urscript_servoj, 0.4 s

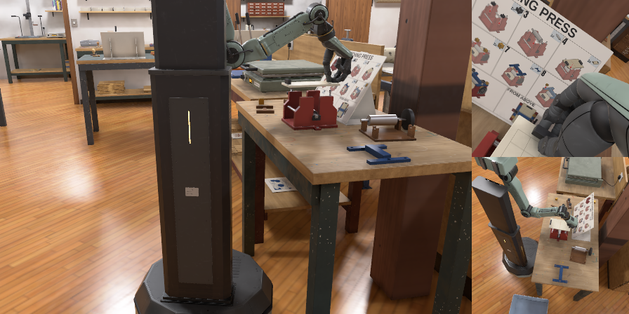R joints 84 10 111 9 -92 -6, 191 -500 1063, 4 14 -99, 29 -95 -12, 8, tips 19 42 148, 30 68 149, 6 70 148, -14 52 67. Torso joints 839. Base. Camera -1507 -285 1300, 94 9 -32, 10 -100 0
servoj([1.4605, 0.1807, 1.9329, 0.1585, -1.6015, -0.1076])
rq_move(238)
set_thumb([0.019, 0.042, 0.148])
set_index([0.030, 0.068, 0.149])
set_middle([0.006, 0.070, 0.148])
set_ring([-0.014, 0.052, 0.067])
set_torso([0.839])
set_base([0.000, 0.000, 0.0000])

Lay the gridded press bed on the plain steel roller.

servoj([1.4615, 0.1999, 1.8947, 0.1947, -1.6100, -0.1254])
rq_move(255)
set_thumb([0.023, 0.074, 0.134])
set_index([0.029, 0.058, 0.146])
set_middle([0.006, 0.054, 0.140])
set_base([0.000, 0.000, -0.0002])
